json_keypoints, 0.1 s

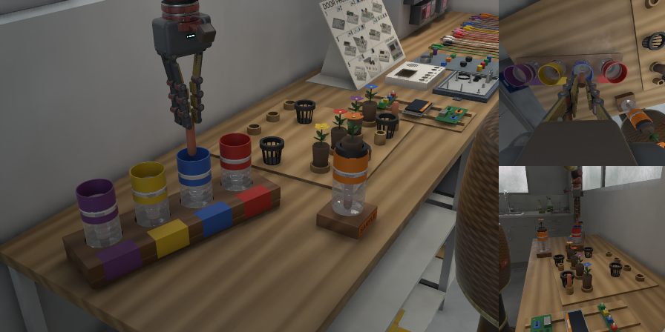R 517 478 233, -1 0 -100, 3 -100 0, 16. Base. Camera -304 927 614, 72 -51 -47, -59 -81 -3
{"arm": {"points": [517.4, 477.9, 352.6, 516.0, 496.0, 232.7, 517.2, 460.5, 232.6]}, "base": [0.0, 0.0, 0.000]}

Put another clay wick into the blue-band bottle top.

{"arm": {"points": [516.7, 475.6, 323.9, 515.7, 492.8, 204.0, 516.8, 460.2, 203.7]}, "base": [-0.1, 0.0, 0.000]}
